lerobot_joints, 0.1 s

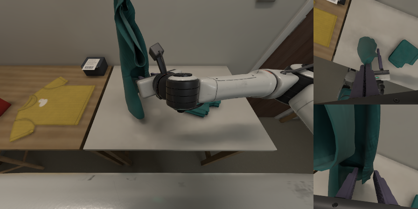R joints 79 23 -86 127 -156 83 79, 491 40 991, 78 35 -53, 41 -91 0, 42. L joints 139 8 -109 53 -45 111 -106, 464 81 1247, 0 0 -100, 48 -88 0, 3. Torso joints 332. Base. Head 0 54. Camera 143 0 1291, 58 0 -81, 0 -100 0
{"right_j1.pos": 78.6, "right_j2.pos": 23.3, "right_j3.pos": -85.9, "right_j4.pos": 126.8, "right_j5.pos": -155.7, "right_j6.pos": 83.3, "right_j7.pos": 79.0, "right_grip.pos": 33, "left_j1.pos": 138.5, "left_j2.pos": 8.0, "left_j3.pos": -108.8, "left_j4.pos": 52.5, "left_j5.pos": -45.0, "left_j6.pos": 111.1, "left_j7.pos": -106.5, "left_grip.pos": 2, "t1.pos": 331.8, "forward.pos": 0.0, "left.pos": 0.0, "turn_left.pos": 0.0, "pan.pos": 0.1, "tilt.pos": 54.4}

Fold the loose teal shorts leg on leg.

{"right_j1.pos": 78.6, "right_j2.pos": 23.3, "right_j3.pos": -85.9, "right_j4.pos": 126.8, "right_j5.pos": -155.7, "right_j6.pos": 83.3, "right_j7.pos": 79.0, "right_grip.pos": 23, "left_j1.pos": 138.6, "left_j2.pos": 8.0, "left_j3.pos": -108.8, "left_j4.pos": 52.5, "left_j5.pos": -45.0, "left_j6.pos": 111.1, "left_j7.pos": -106.4, "left_grip.pos": 0, "t1.pos": 331.9, "forward.pos": 0.0, "left.pos": 0.0, "turn_left.pos": 0.0, "pan.pos": 0.1, "tilt.pos": 54.4}
